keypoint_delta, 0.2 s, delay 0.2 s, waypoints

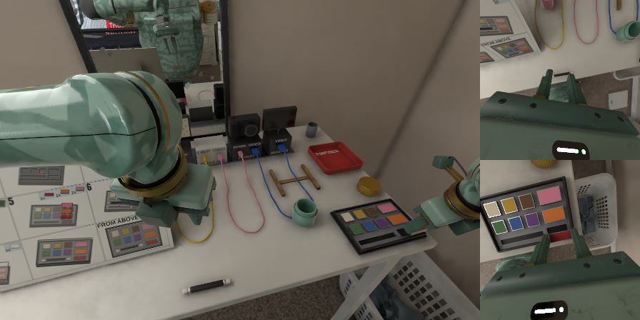R 409 439 312, 1 96 29, 97 -8 25, 43. L -86 292 227, 4 96 29, 99 1 -17, 29. Base. Camera 488, 0 62 78, 100 0 0

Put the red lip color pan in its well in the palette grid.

R498504502510499502490501498 L500501500499500499500500500 B500500500
